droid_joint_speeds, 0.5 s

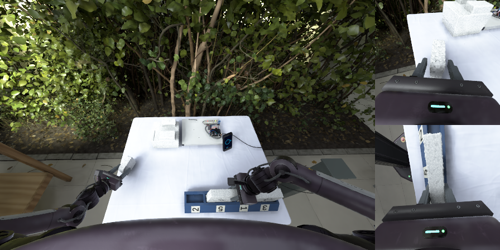R joints 10 69 -50 123 -58 -25 30, 269 -205 121, -1 26 -97, 100 2 -1, 31. L joints 19 67 -95 84 43 4 -111, 414 353 57, 81 -30 -50, -35 -94 0, 52. Torso joints 818. Base. Camera 130 0 803, 62 0 -78, 0 -100 0

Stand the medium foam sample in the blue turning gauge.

[0.00, -0.02, -0.01, -0.03, 0.00, 0.00, -0.01, 0.56, 0.01, -0.06, 0.02, -0.07, -0.03, 0.00, 0.02, 0.77, 0.000, 0.000, 0.000, 0.000]
